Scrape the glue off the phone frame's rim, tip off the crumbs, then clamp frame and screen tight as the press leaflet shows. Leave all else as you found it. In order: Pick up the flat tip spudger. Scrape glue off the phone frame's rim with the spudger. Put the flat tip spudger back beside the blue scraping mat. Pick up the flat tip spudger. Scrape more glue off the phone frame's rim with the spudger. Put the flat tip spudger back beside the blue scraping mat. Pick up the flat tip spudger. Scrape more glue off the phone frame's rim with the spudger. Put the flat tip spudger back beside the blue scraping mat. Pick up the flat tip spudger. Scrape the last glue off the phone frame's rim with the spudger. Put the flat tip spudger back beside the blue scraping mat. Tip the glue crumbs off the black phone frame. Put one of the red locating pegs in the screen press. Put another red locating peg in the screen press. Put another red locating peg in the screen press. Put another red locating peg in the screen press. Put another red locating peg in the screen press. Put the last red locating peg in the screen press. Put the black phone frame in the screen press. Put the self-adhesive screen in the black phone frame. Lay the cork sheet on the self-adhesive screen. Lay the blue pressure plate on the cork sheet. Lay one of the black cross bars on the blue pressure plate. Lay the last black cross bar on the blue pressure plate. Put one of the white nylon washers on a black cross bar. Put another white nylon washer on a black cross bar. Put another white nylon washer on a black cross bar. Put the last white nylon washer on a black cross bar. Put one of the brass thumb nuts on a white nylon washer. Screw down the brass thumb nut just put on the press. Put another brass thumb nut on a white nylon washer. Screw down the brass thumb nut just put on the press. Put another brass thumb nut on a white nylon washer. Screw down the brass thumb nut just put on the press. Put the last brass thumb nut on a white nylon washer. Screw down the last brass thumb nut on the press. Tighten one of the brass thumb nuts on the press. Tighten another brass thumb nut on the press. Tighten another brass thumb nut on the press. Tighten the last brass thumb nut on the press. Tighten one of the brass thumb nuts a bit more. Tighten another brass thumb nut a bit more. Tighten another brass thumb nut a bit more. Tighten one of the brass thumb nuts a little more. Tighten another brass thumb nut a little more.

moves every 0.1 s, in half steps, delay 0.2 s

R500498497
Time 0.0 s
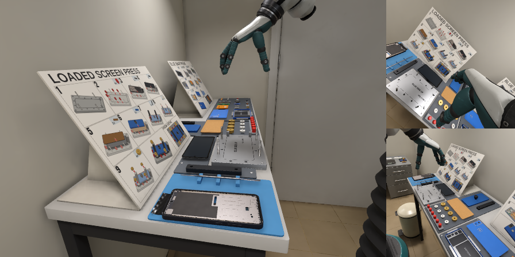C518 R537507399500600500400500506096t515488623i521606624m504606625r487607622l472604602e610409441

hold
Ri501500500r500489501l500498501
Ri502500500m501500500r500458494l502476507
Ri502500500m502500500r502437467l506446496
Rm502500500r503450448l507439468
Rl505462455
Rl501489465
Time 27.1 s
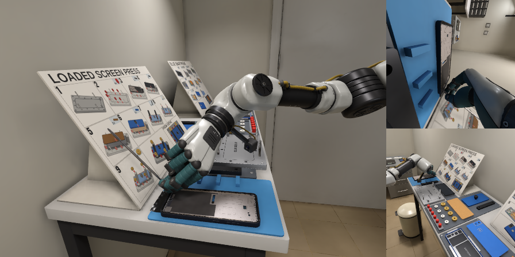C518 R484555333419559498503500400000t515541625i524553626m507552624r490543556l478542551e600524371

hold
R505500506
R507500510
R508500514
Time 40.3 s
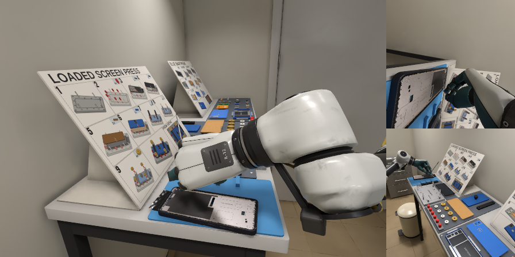C518 R497552331471559575407500464000t515541624i523552625m505552624r490543556l478542551e605544330

R563496483500464500500
R560498483500466500500
R554502485500472500500
R546508488500480500500
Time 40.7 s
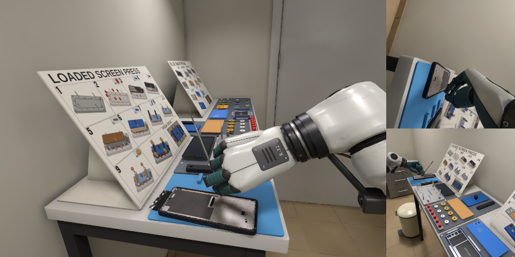C518 R510552327452559565419500441000t515541624i523552625m505552624r490543556l478542551e618551342

R530510494500488500500
R517510498500494500500t501515494m500493496
R510508505
R508504509
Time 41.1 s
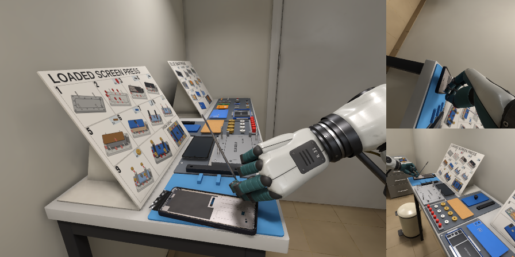C518 R519554324442558557430500429000t515541624i523552625m505552624r490543556l478542551e626552351

R507498513
R508496514
R508496517501500499500
R509498516
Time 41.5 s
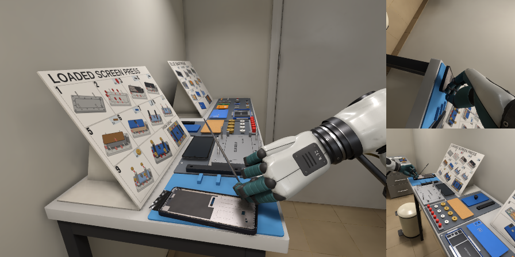C518 R520555326442558556430499428000t514541624i523553625m506552624r490543556l478542551e628552355

R507498510
hold
hold
hold
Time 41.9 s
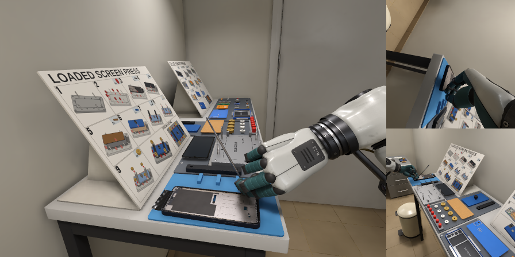C518 R521555329442559556430500428000t514541624i523553625m506552624r490543556l478542551e628550360

hold
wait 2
R498484504499496493500
R494472508496494484500
R490468512494490476500
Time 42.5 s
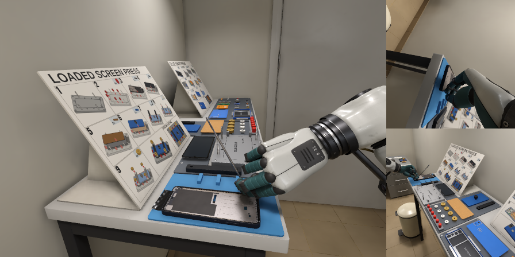C518 R521555329442559556430501428000t514541624i523553625m506552624r490543556l478542551e628550360

R489474515494488470500
R489476515493486466500
R492478515490486466500
R496482517490486466500
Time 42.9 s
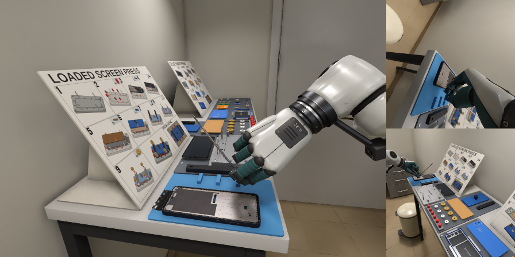C518 R519551332450571550437510423000t514541624i523553625m506552624r490543556l478542551e618540370

R499486517490486466500
R504490516487486465500
R508492514484488465500
R512494516483488467500
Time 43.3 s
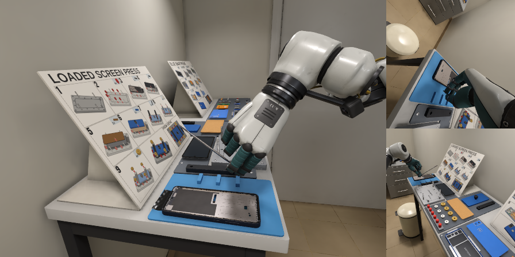C518 R518549335465585540449519416000t514541624i523553625m506552624r490543556l478542551e609523381

R515496513482486468500
R518498511479486471500
R519500509477488472500
R521502508477490472500
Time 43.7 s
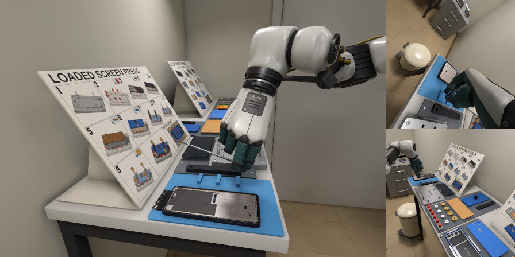C518 R521549338483595527462519410000t514541624i523553625m506552624r490543556l478542551e605509388

R521506505477490475500
R518514502481492482500
R513522502489494488500
R508518500495496494500
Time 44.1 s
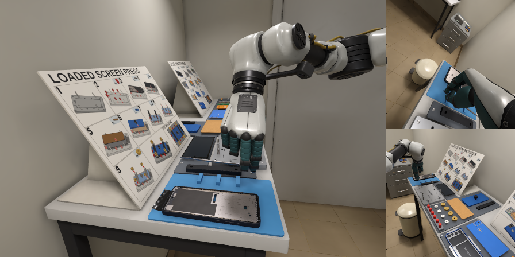C518 R525551339500599510472510405000t514541624i523553625m506552624r490543556l478542551e603503389

R504508499
R504502499500500500500
hold
hold
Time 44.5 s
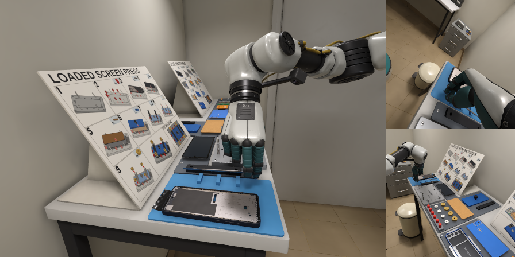C518 R526554339503600506474507404000t514541624i523553625m506552624r490543556l478542551e603505388

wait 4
R504500499500494500500
R503504497500488503500
R503508497500488503500
R501508499500492503500
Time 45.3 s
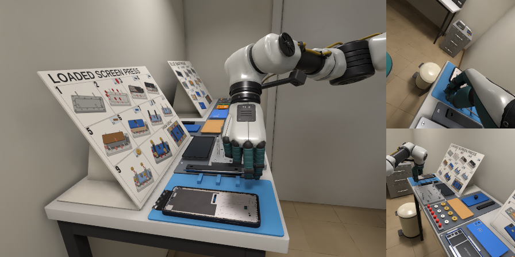C518 R527555339503600507477507403000t514541624i523553625m506552624r490543556l478542551e603506388

R503506500
R503504500t502511497i499494498m500494497
Rt501504499i500498499m500498499
Rt500499500i500501500m500501500
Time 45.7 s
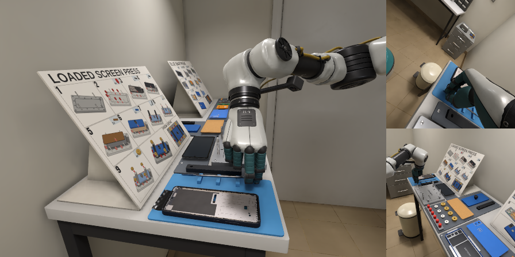C518 R527557339501600507482507402000t514541624i523553625m506552624r490543556l478542551e603509386

Rt500497499i500503500m500504500
Rt500495500i499505500m500505500
Rt500494500i500506500m500506501r500498503l501498502
Rt500496500i500504500m500503501l501498505
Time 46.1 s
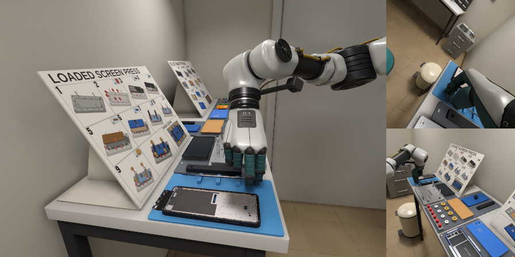C518 R527558339501600507482507402001t514539624i523555625m506555624r490543556l478542551e603509386

Ri501502500m500502501r500498507l501498505
Rt501500500r500500504l500499502
Rr500500503l500500502
Rr500500502l500500502
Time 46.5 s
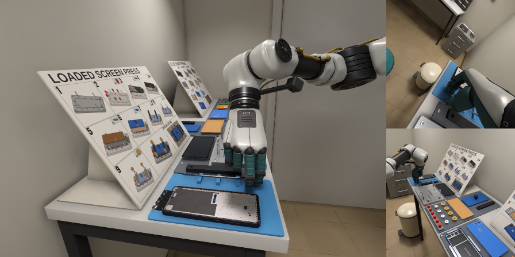C518 R527558339501600507482507402010t514534624i523560625m506559625r490541561l479539556e603509386

hold
Rr500500502l500500502
Rr500500502l500500502
hold
Rr500499501
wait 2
R501496499507502496500
R499496499513506493500
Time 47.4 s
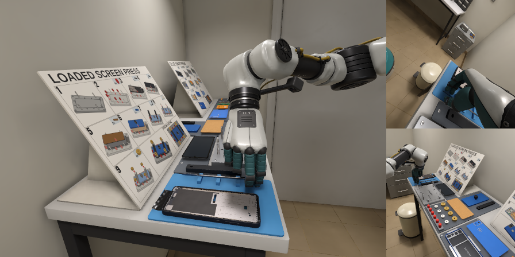C518 R527558339501600507482507402010t515534624i524560625m506559625r490540566l478539560e603509386

R497498497516506494500
R499498499516506494500
R499498499512504495500
R500498500509502498500
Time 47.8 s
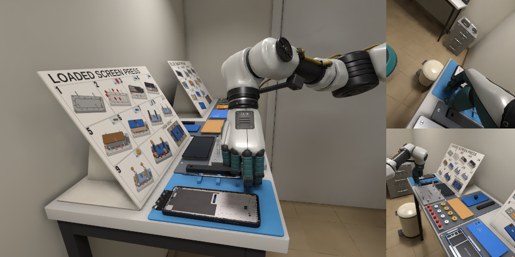C518 R526558339505599514479514403010t515534624i524560625m506559625r490540566l479539560e601514381

hold
hold
hold
hold
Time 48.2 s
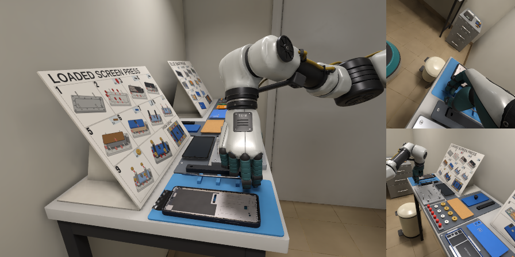C518 R526558339508598520478521405010t515534624i524560625m506559625r490540566l479539560e599518376

R503498500
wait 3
Rt500505500i500495500m500495500
hold
Rt500505500i500494500m500494500
Rt500505500i500494500m500495500
Rt500505500
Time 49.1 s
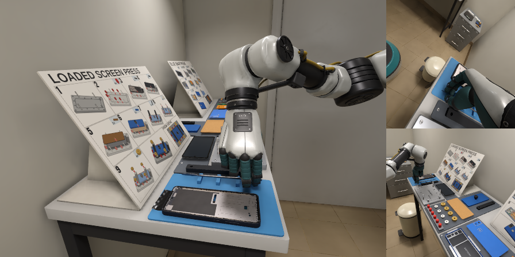C518 R526558339508598520478521405002t515538624i524556626m506555626r490540566l479539560e600518376

Rt500502499i499499499m500499499r500500499l500500499
Ri499501499r500501498l500500498
hold
Rr500501498l501500498
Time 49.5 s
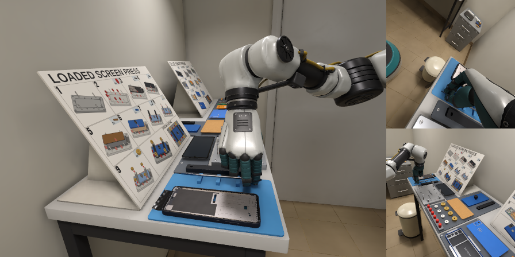C518 R526558339508598520478521405000t515539625i524553626m507553626r490540566l478539559e600518376

Rt501504499i500499500m500498499
Rt501509497i499496499m499495498r500500498l500501498
Rt502514495i498493497m499493496r499500497l500501498
Rt501514494i498493497m499492496l500500498
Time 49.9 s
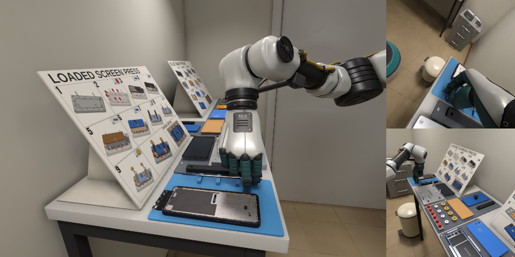C518 R526558339508598520478521405000t515540624i524554625m507554625r490541563l479539557e600518377

Rt501515494i499492497r500500497l501501498
Rr500501497l501501498
Rt502514495l500501498
Rr500501497l500500498
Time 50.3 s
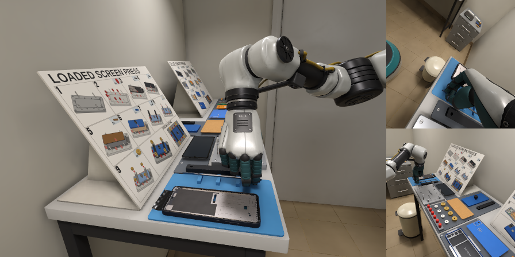C518 R526558339508598520478521405000t515542624i524553625m506553625r490541560l479540554e600518377

R499484499500502503500
R490464498500502508500r500501498l500501498
R476458498501504516500
R462470497502506526500
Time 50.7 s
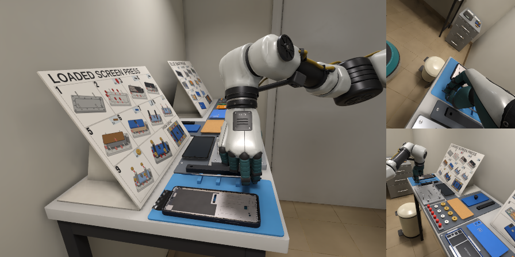C518 R525556339507598520477521405000t515541624i524552625m506553625r490542557l479541552e600517377

R451482494501506534500
R448488494501506537500
R449490495504504537500
R452494495504504537500
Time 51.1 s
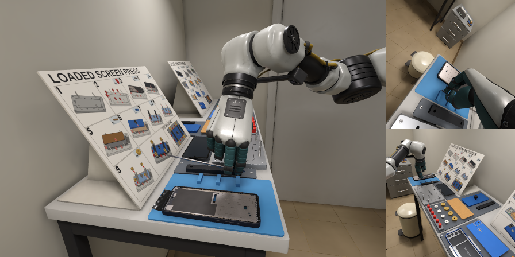C518 R515551338489597520470516406000t515541624i524552625m506553625r490543556l478542551e599516377

R454496494504502537500
R456496494504502537500
R459496494505500538500
R464498493505500538500
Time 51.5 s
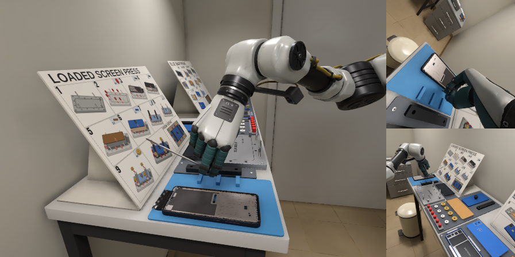C518 R504550338465591524464510407000t515541624i524552625m506553625r490543556l478542551e600520375

R468498492507498537500
R469498490507498537500
R472500490508496536500
R475500490507496534500
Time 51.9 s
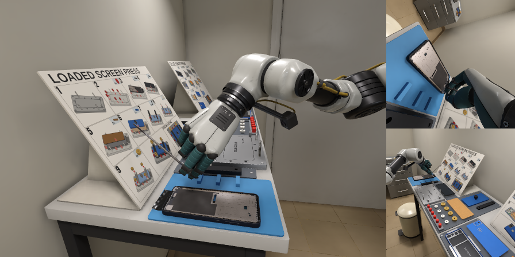C518 R495550336442577527462504407000t515541624i524552625m506553625r490543556l478542551e603525373

R479502495506496527500
R482510501503498519500
R486512502501500510500
R493508501501500504500
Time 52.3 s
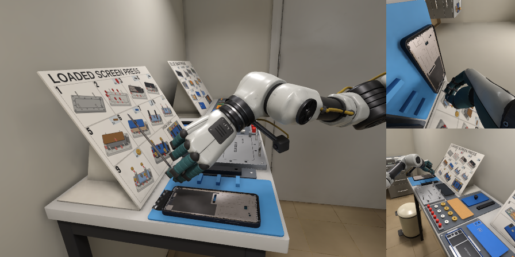C518 R488551335427562529464501407000t515541624i524552625m506553625r490543556l478542551e605531369

R497500500
R500496500500500503500i497492497
hold
R504496499
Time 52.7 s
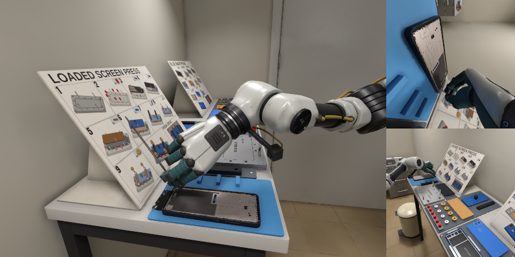C518 R486553336425559529464500407000t515541624i524552625m506553625r490543556l478542551e606533367

hold
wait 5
R506500503
R505504506501498499500
R505504506
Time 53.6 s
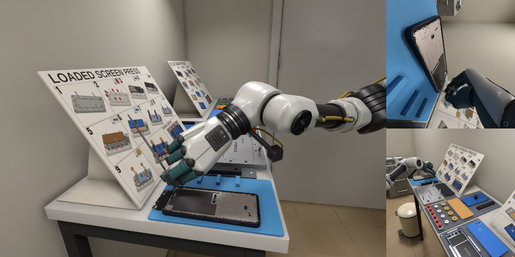C518 R486553335424559529464500407000t515541624i523552625m506553625r490543556l478542551e606533367

R505500506
R505500506500502500500
R504498504500504500500
R506500503500506500500
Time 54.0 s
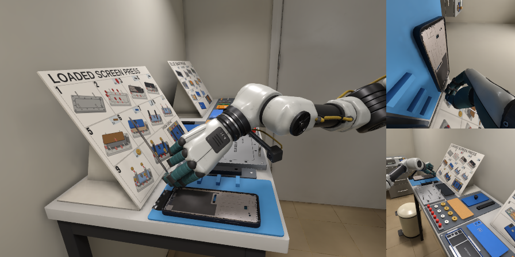C518 R487554337424559528465501406000t515541624i523552625m506553625r490543556l478542551e606533368

R508500503500508500500t501514495i499491496m500494497
R508500500
R506500500
hold
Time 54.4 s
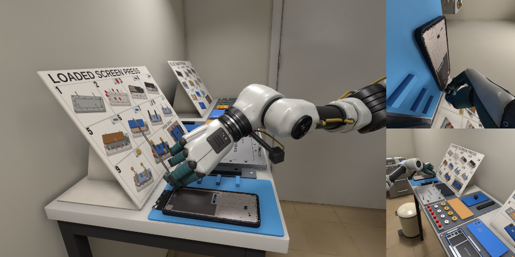C518 R488555337426559531461500408000t515541624i523553625m506552625r490543556l478542551e607533368

hold
hold
hold
hold
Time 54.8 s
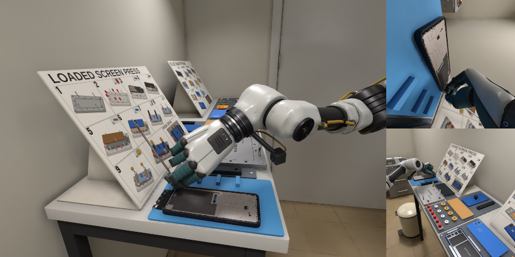C518 R488555337426559532461500408000t515541624i524552625m507552625r490543556l478542551e607534368

R510500499500504500500
R516500499500508500500
R518500499500510500500
R521500499500508500500
R527500497i497490496
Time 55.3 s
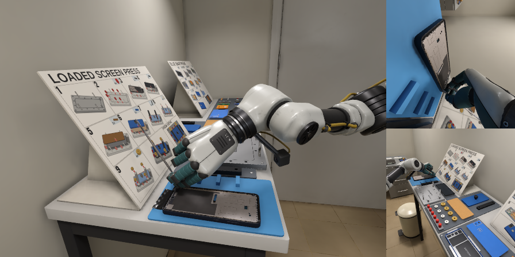C518 R489555337427559534457500410000t515541624i524553625m507552625r490543556l478542551e608534368

R534500493501502499500
R537500493501502499500
R539500492
R539500492500502500500
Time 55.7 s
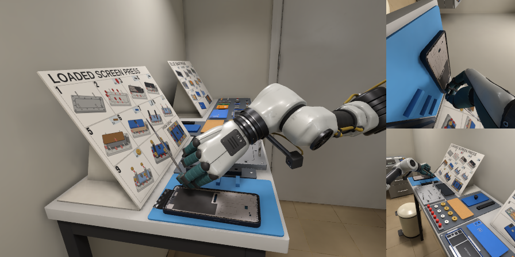C518 R495555336428559537455500411000t515541624i524553625m507552625r490543556l478542551e611535370

R539500492
R539500492
R537500493
R524500497
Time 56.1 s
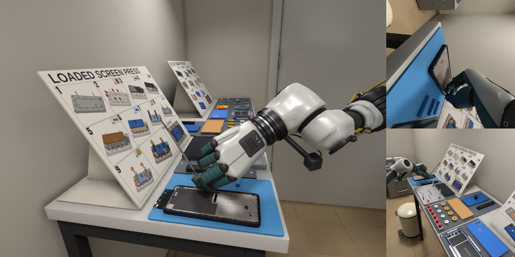C518 R502555334428559537454500411000t515542624i524553625m507552625r490543556l478542551e616536374

hold
hold
Rt502513495i497489495m499495498
hold
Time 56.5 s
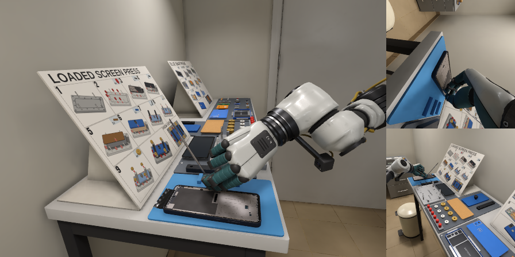C518 R505555334428559537454500411000t515542624i524553625m507552625r490543556l478542551e618535377

R504498499
hold
hold
R503498500
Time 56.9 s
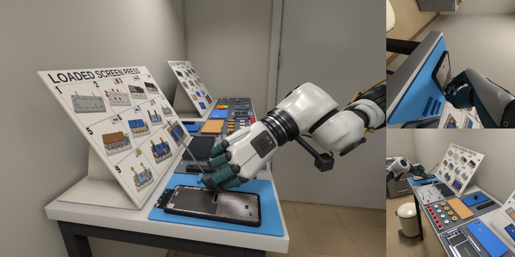C518 R506555334428559537454500411000t515541624i523553625m506552625r490543556l478542551e618535377

hold
R506498500500502500500
R513498499
R519498497
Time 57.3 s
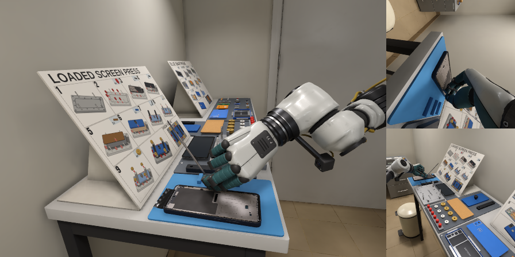C518 R506555334429559538453500412000t515541624i523553625m506552625r490543556l478542551e618535377

R519498497503502500500
R523498495
R530498494
R536498492500500500500
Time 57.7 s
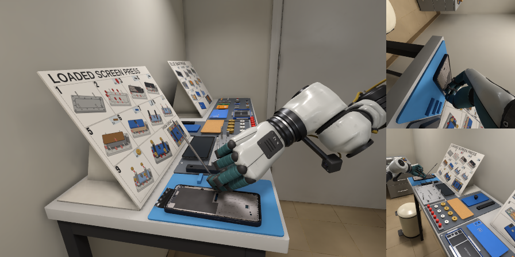C518 R509555333429559539452500412000t515541624i523553625m506552625r490543556l478542551e620535378

R539498492
R540498490
R539498492
R536498492500506500500
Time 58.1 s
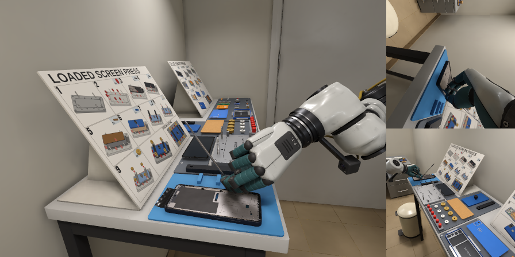C518 R516555332429559539452500412000t515541624i523553625m506552625r490543556l478542551e623535380

R533498491500518500500
R527498491500526500500
R519498491500532500500
R513498491500534500500
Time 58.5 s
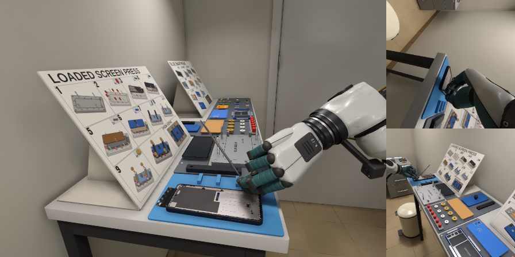C518 R522555330432559544445500417000t515541624i523553625m506552625r490543556l478542551e627538379

R510498491501534499500
R506498489501534499500
R502498487500534500500
R499498484501534501500
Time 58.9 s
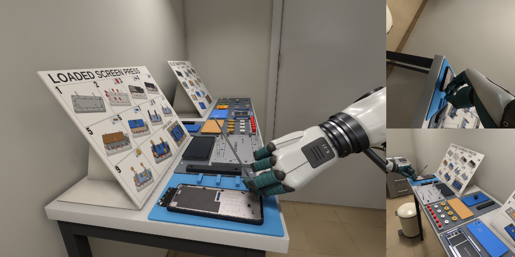C518 R525555329445559559427500432000t515541624i523552625m506552626r490543556l478542551e630551361

R497498481501534501500
R495498474500528500500
R493496469500516500500m500493497
R493496466500508500500
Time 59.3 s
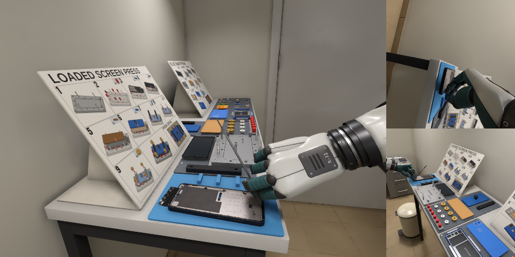C518 R525555327460559571413500451000t514541624i523551624m506553626r490543556l478542551e629556341

R493498466500504500500
R493498463500504500500
R492496464500504500500
R493496469500504500500i499492497m499493496
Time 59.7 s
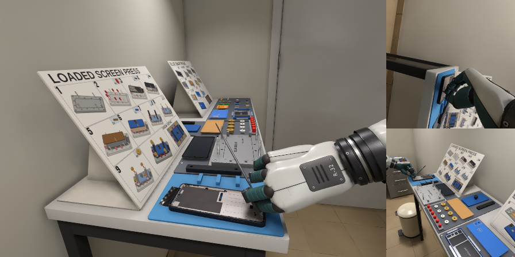C518 R523555320465559573410500457000t514541624i523551624m507553626r490543556l478542551e626556329

R494496473
R497496479
R498498483
R499494490
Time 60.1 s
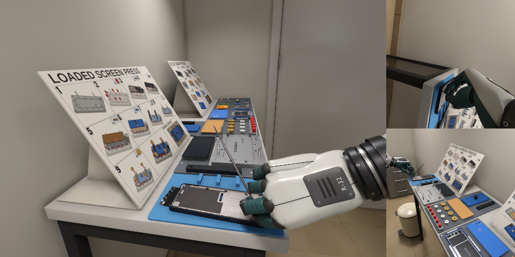C518 R521555314467559574409500459000t514541624i524551625m507553626r490543556l478542551e624554320

R497486500
R498482504
R500486506
hold
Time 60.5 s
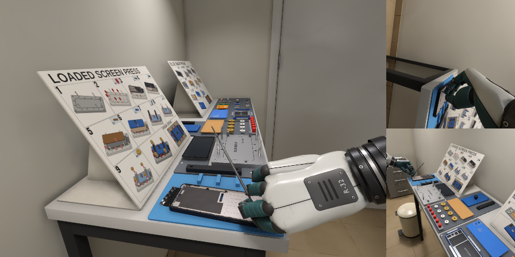C518 R520554313467559574409501459000t515541624i524550625m507553626r490543556l478542551e623554318

Rt504514495
hold
R499494501
R481488509501498501500
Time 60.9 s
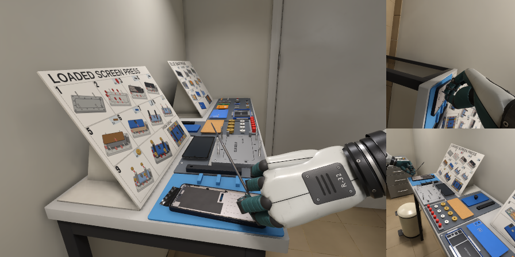C518 R520553313467559574409500459000t515540624i524550625m507553626r490543556l478542551e623554319

R461482520501494501500
R439482531503492500500
R426488544501492499500
R423492552500492500500
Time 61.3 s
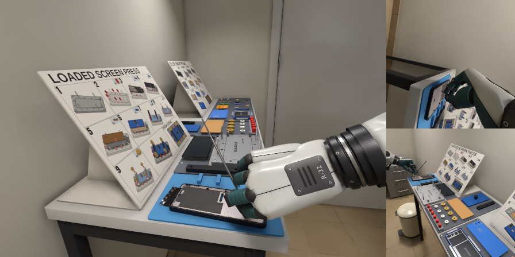C518 R514551316465558573410500456000t515540624i524551625m507553626r490543556l478542551e619552321

R425492558499494501500
R434490561499496501500
R444494557499496501500
R459502544
